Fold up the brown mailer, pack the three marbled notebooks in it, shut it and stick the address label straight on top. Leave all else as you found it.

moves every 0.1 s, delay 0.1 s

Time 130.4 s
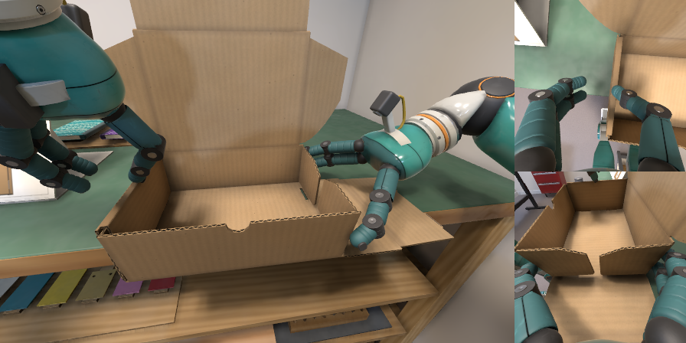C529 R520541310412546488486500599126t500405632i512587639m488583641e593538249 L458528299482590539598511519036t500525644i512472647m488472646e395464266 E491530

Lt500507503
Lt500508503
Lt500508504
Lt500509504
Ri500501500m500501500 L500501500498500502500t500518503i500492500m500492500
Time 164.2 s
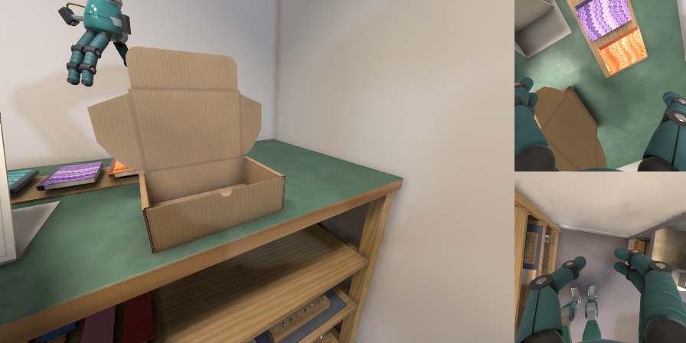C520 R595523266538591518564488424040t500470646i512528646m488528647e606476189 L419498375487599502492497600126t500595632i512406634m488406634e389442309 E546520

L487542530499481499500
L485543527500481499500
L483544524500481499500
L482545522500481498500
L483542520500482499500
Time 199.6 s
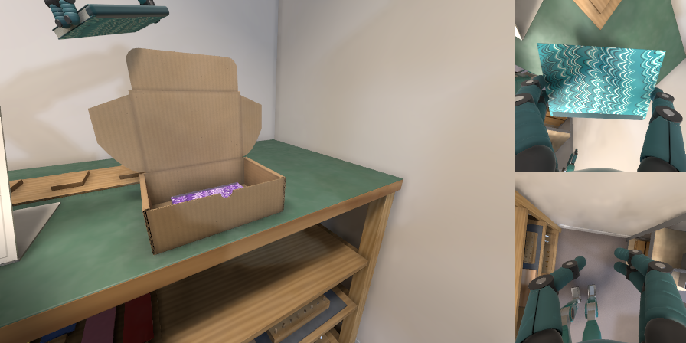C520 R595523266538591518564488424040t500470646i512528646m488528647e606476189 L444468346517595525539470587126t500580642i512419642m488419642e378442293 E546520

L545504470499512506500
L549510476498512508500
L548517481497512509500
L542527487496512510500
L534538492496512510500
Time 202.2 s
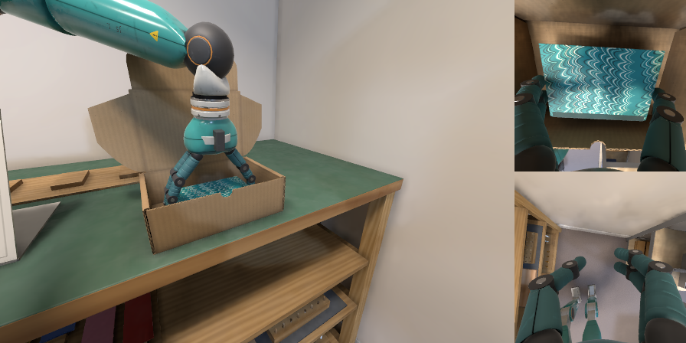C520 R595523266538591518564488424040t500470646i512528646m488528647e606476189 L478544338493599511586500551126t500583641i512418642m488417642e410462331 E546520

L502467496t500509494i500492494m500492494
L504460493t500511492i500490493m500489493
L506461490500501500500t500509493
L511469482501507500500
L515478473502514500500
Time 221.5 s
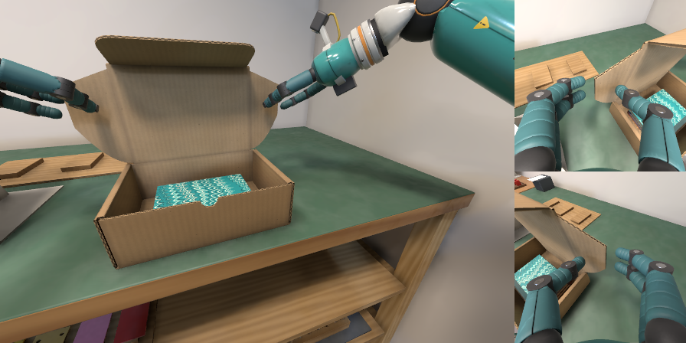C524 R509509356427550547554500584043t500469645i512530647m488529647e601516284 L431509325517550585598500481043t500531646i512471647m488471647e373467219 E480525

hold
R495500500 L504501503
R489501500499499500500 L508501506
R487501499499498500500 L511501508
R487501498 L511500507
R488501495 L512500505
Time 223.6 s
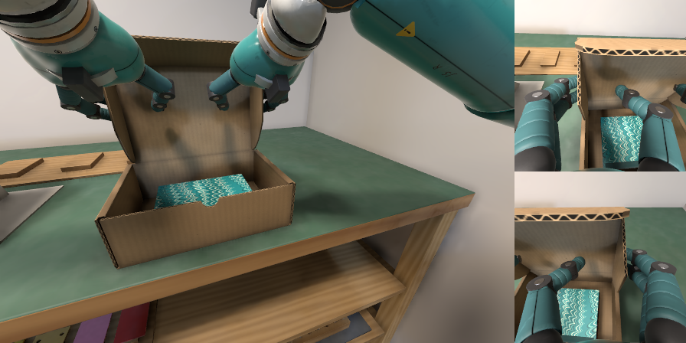C524 R490509340465549579591499541048t500469645i512536648m488531647e581504301 L455509327477550583596500526046t500531646i512465647m488470647e399479253 E480525

R512501506499498500500i500490499m500494499 L487501497i500508499
R527501512499497500500i500489498 L470500492500502500500i500509499m500504499
R538501510499497500500 L464500484500503500500i500505499
R542501502500497500500i500499500m500501500 L467500475500503500500i500500499m500499500
R542500489i500503501m500504501 L475500464i500498500m500496500
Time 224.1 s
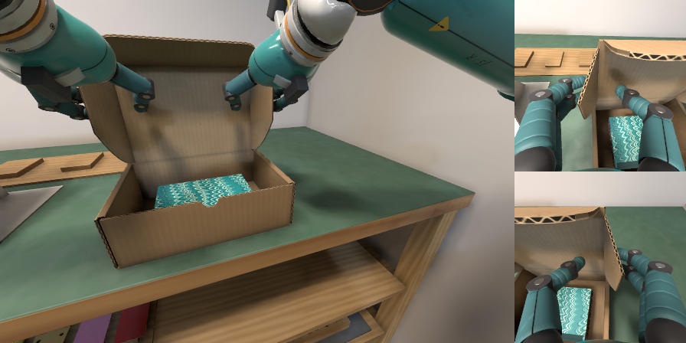C524 R502510343462550578590500544039t500469645i512526646m488525646e599500296 L444509322480550584597500524040t500531646i512473646m488475646e386478241 E480525

R538499480 L484500460
R523500484 L492500473m500497501
R508501494m500502500 L497500491500500500500
hold
hold
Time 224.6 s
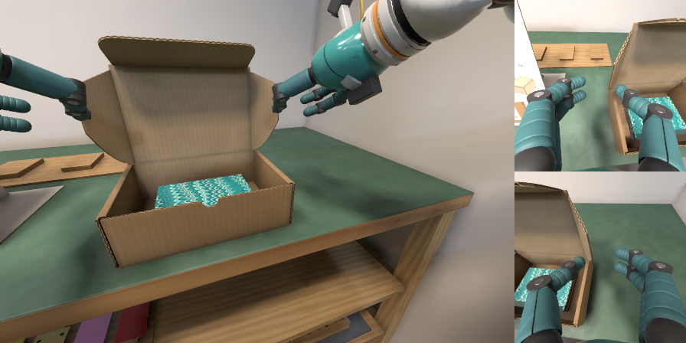C524 R514510337461550577589500545043t500469645i512529647m488529646e611496289 L438509309481550585597499522043t500531646i512471646m488471647e380477232 E480525

hold
hold
R513499510496502500500 L483499500498499498500
R525498519492504501500 L467498500495497495500
R520495517488507502500 L471496501492495491500e488480478
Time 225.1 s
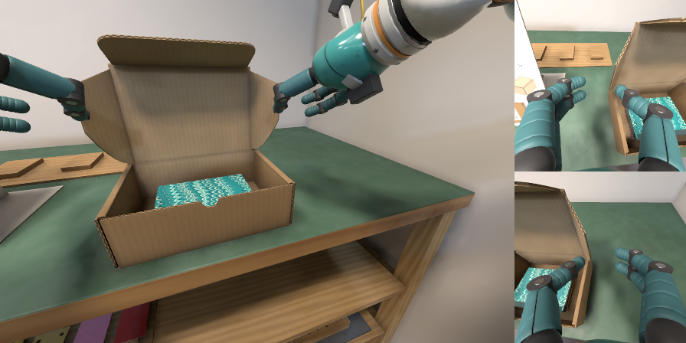C524 R518509340462553576590502543043t500469645i512529647m488530646e614492287 L433509309481552583597498524043t500531646i512471646m488471647e376474226 E480525

R509496511484508502500 L486496504490493488500
R501496510483509503500 L494496507489492487500
R499496509483509503500 L497496508488492487500
R498496507483509502500 L498496507488492487500
R498495506483508502500 L498495507488491487500
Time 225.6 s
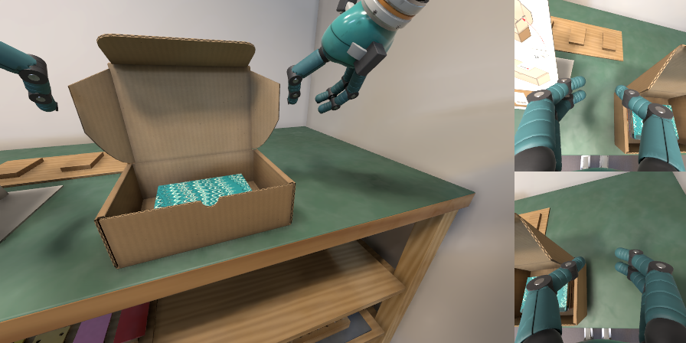C524 R522507345470572563595517526043t500469645i512529647m488530646e608488294 L427507312484571569591483538043t500531646i512471646m488471647e376468227 E480525

R498496506483508503500 L499496507488491487500
R498496507483509503500 L499496507488492487500
R497497507483509502500 L499497507488492487500
R496497506483509502500 L499496508489491487500
R497497506483509503500 L499497508489491487500
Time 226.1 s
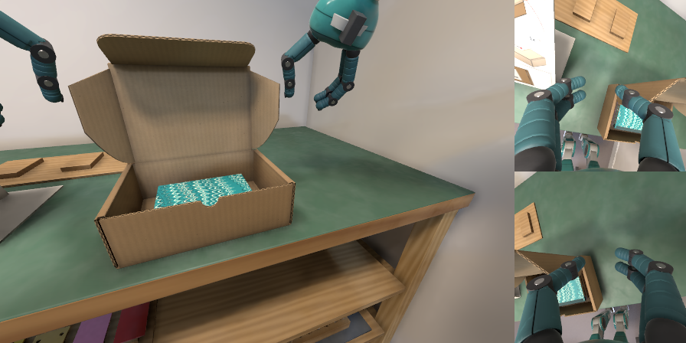C524 R520506348474587542596527504043t500469645i512529647m488530646e598486301 L427505315494587549577473557043t500531646i512471646m488471647e380466233 E480525

R497497507483509503500 L499497508489491487500
R497497507484510503500 L499497508489491488500
R496497507484510503500 L499497508489490488500
R495498507484511503500e485488508 L500497509489489488500
R494498507485512503500e487486507 L500498509490488488500
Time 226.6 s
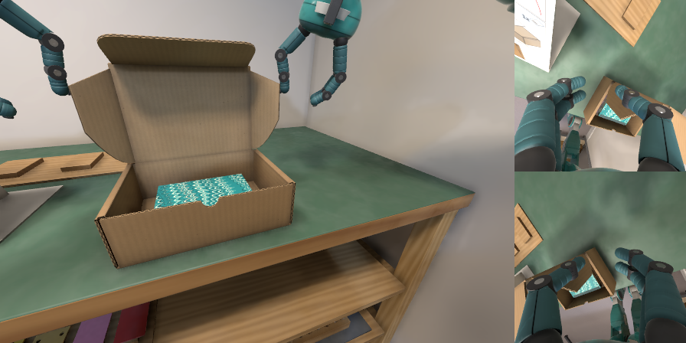C524 R518505351474595517593530478043t500469645i512529647m488530646e589482305 L427504319509595530558470576043t500531646i512471646m488471647e384466240 E480525

R494498507487513502500 L501499510491487489500
R492499507488514502500e486492506 L502500511492486490500
R490500507490516502500e489489505 L504500512493485492500
R488500507492517502500 L506500513495483494500
R487500507494518501500 L506500513496482496500
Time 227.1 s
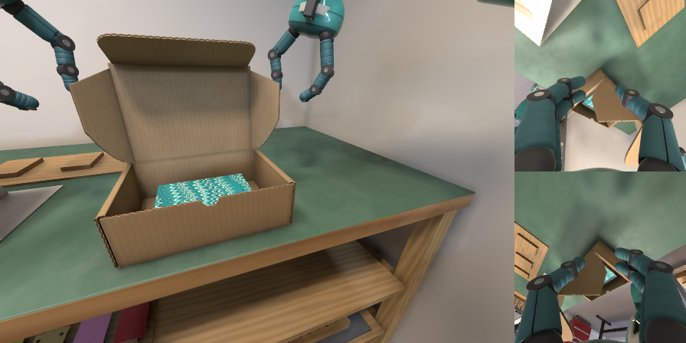C524 R513504355472596502580525445043t500469645i512529647m488530646e582477308 L429504325521596519528475593043t500531646i512471646m488471647e390467246 E480525

R488502506495517500500 L505502512496482497500
R492502503497511500500 L504501508498489498500
hold
R500499500
L500500500500500500500
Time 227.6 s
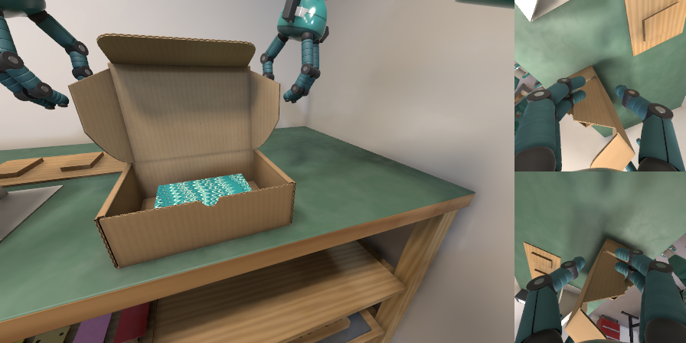C524 R510505357472596502569522431043t500469645i512529647m488530646e578477309 L430504328520596520511478597043t500531646i512471646m488471647e392466249 E480525

hold
hold
R495500494498507500500 L506500497498493498500
R490500487496513500500 L512500495497487497500
R482500483497510500500 L521500497497490498500
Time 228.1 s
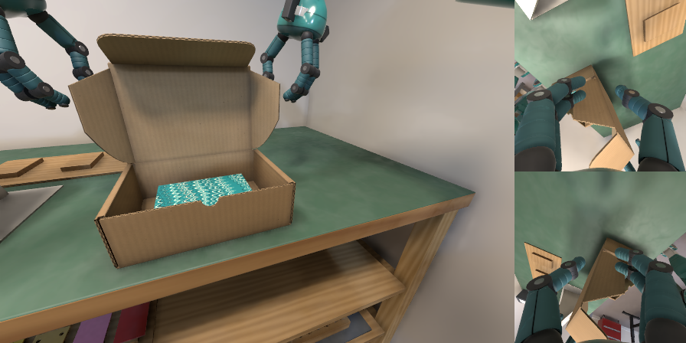C524 R508504355472596502564520426043t500469645i512529647m488530646e578477309 L432504328521596519504480598043t500531646i512471646m488471647e393466249 E480525

R476500483 L527500501
R476501485501499500500 L528501503501501500500
R480503485504497501500 L525503500504503502500
R492507482509497503500 L518507491509503504500
R503511478514497505500m500499500 L512511481514502506500
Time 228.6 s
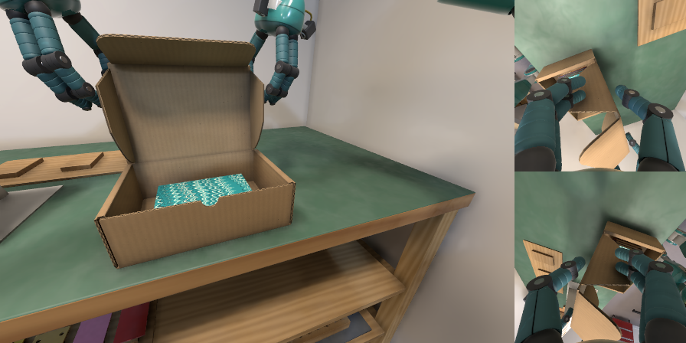C524 R498505346471596505562523425043t500469645i512529647m488530646e577480309 L445505327519596522501477597043t500531646i512471646m488471647e395467251 E480525

R508513476517498506500 L509513476516501506500m500500499
R508513475517498505500 L509513475517502506500
R507514477516498505500 L509515477516502506500
R506516479516497505500 L508516480515503507500m500499500
R505519481516496504500t500502501 L508518483515504507500t500499500
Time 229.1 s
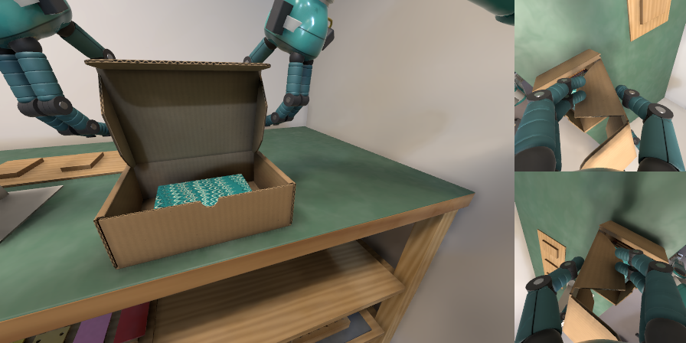C524 R501512335461586532561550438044t500468645i512529647m488530646e594488302 L449512316509586549508450586043t500531646i512471646m488471646e385472241 E480525

R504520483516496503500m500499501 L507519485515504508500
R503522486516496503500t500503500 L506521487515503508500m500499501e496516492
R502521488516496503500 L505520489514503507500e498517493
R501514492510498502500 L504513493509502504500
hold
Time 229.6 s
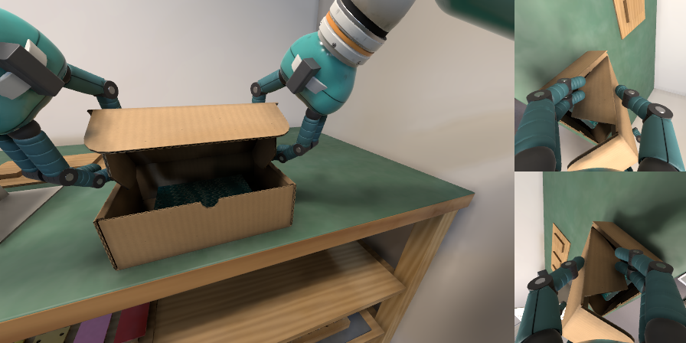C524 R503522327453570554560570461044t500469646i512529647m488530648e603496294 L453522309502571571522431569043t500531646i512471646m488469647e383481237 E480525

Rm500499499 Lm500501500
L499500501500500500500
Rt500502499 Lm500502500
R500501501499499499500t500499499i500504500m500502499 L499500500499501501500t500504500i500495501m500498500
R503499503499495494500t500489499i500513500m500512499 L497499499496505504500t500513500i500487501m500488500
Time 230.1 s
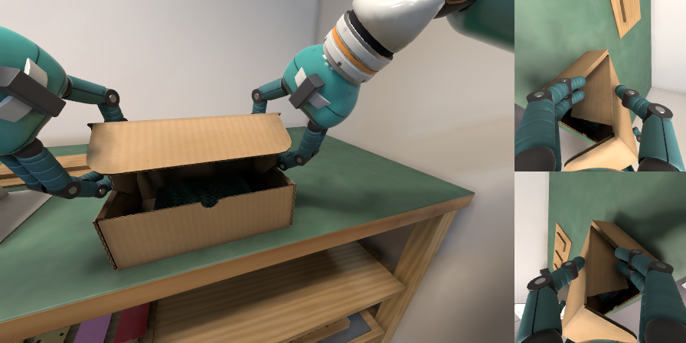C524 R503522327453570554561570462045t500468645i512530647m488531647e604496294 L453522309502571571523431568044t500531646i512470647m488469647e383481237 E480525

R506497505498490489500t500477500i500520500m500523499 L495498499492510507500t500520500i500479500m500477499
R505494507497487487500t500470499i500525500m500533498 L494497498488512507500t500519500i500481500m500473498
R502492508497487487500t500462496i500527500m500533498 L494497496485511506500m500484498
R497488508497487488500t500476499i500521500m500520500 L494497495483507503500t500506499m500497499
R492485508497486489500t500492501i500514499m500509501 L495496495482504501500t500503499i500498499m500503500
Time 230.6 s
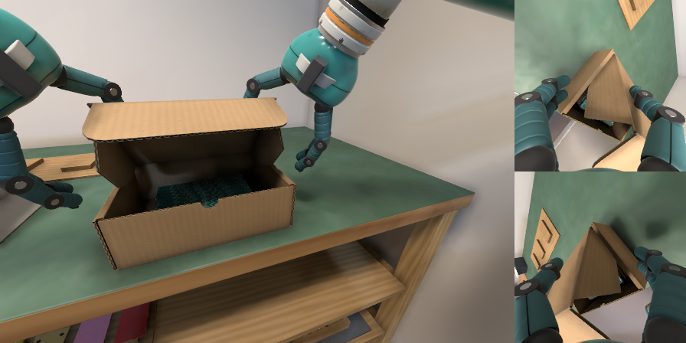C524 R504519330459582541581553475125t500426644i512564647m488570645e601486299 L450521307505585552542450576092t500555646i512448647m488444646e383471237 E480525

R487483509497486489500t500499501i500509499m500503501 L497496495481501499500m500504501
R484483510497486489500t500500501m500501501 L499495495481499497500m500502501
R482485510497485489500t500500501 L500495495481497496500
R481488510497485490500 L501495496482495496500t500496501
R478494510497485491500t500501500 L503494498483493496500t500495501
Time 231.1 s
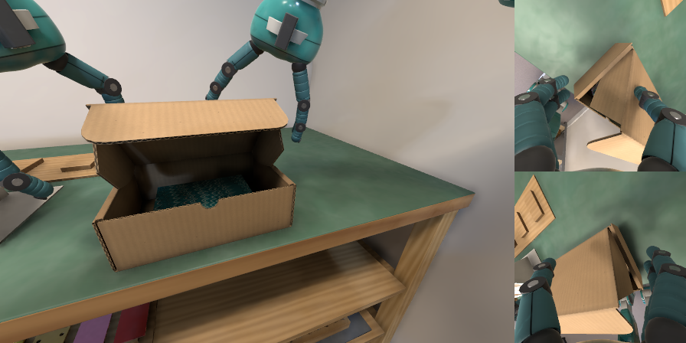C524 R496511335468591526594534496126t500425646i512573646m488574647e586478307 L449518304510597521537477590094t500559645i512447646m488447647e387466243 E480525

R475502510498485491500 L504495499483491496500t500494501
R472508511499484491500 L504495500484489496500t500493501
R470512511499484492500 L505495500485488496500t500493501
R470514511498484492500 L505495500487487497500
R470515511499484492500 L506496500489485498500t500494501
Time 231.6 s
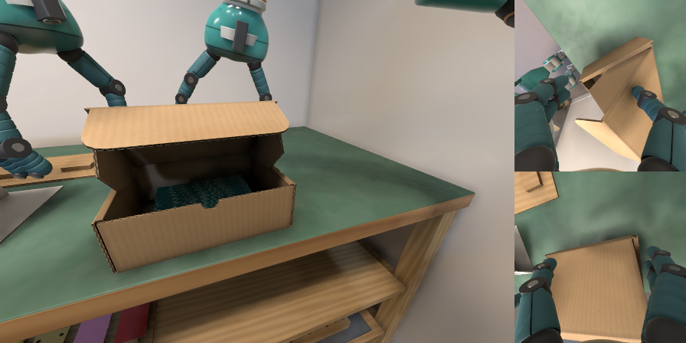C524 R481516340477596513595519524126t500426645i512573646m488573647e564477311 L452515304516599496516501599090t500554646i512447646m488447647e394466250 E480525

R471519510499485493500 L507497500491483499500
R474525510499486494500 L507498501492483500500
R483533508500491496500 L508498501493482501500
R492537505500496498500 L508498501494482501500t500498500
R499529500 L509498501494482500500
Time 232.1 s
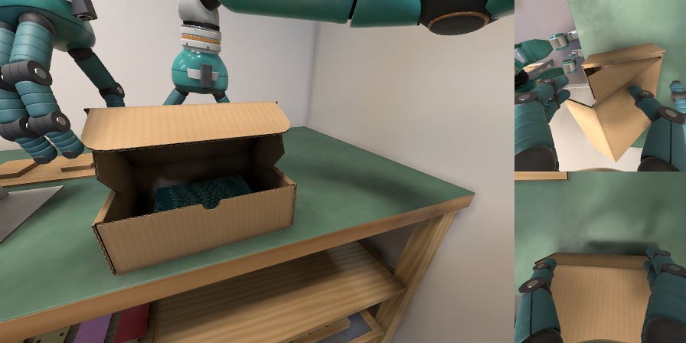C524 R471531345485599507590510542126t500426645i512573646m488573647e547480310 L456514304518598488484515598088t500552646i512447646m488446646e398465253 E480525

R501517497 L509498502496481500500
L508499502498481499500t500500499m500503500
R501503498m500499500 L507500502500482499500
L504501502501488499500t500502499m500504500
L502501501t500502500
